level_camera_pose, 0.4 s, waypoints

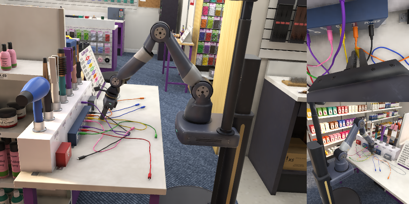R -236 633 1420, -34 94 -6, -19 0 98, 11. Base. Camera 661, 2 35 94, 100 -7 0
R441658605466594494481500598011 B500500500

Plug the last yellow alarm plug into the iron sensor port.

R444647606466594494481500598000
